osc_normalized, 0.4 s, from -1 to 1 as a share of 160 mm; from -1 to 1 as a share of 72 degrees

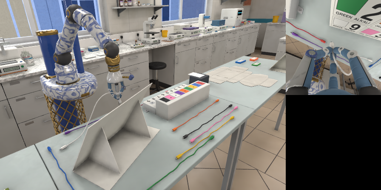R 552 86 165, 0 2 -100, 5 -100 -2, 3, tips 0 -12 146, 7 4 146, -7 4 147. Base. Camera 1335 -393 593, -69 58 -42, 66 75 -4

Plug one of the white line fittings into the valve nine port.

[-0.099, -0.319, 0.477, -0.114, 0.010, -0.058, 1.00, 0.000, 0.000, 0.000, 0.000, 0.000, 0.000, 0.000, 0.000, 0.000, 0.000, 0.000, 0.000]
